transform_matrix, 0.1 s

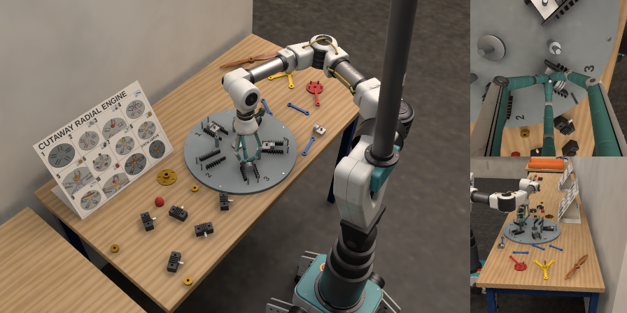R 467 -17 52, -8 6 -99, -80 60 10, 2, tips 0 -6 198, 8 4 200, -6 4 199. Base. Camera -163 893 1346, 39 -52 -76, -80 -59 -1
matrix: -0.601 -0.795 -0.083 0.467 -0.799 0.598 0.058 -0.017 0.003 0.101 -0.995 0.052; gripper: 0.002; thumb: 0.000 -0.006 0.198; index: 0.008 0.004 0.200; middle: -0.006 0.004 0.199
base: 0.000 0.000 0.000

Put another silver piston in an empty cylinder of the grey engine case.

matrix: -0.601 -0.795 -0.085 0.466 -0.799 0.598 0.057 -0.017 0.005 0.102 -0.995 0.044; gripper: 0.000; thumb: 0.000 -0.002 0.197; index: -0.002 0.000 0.195; middle: 0.004 0.000 0.195
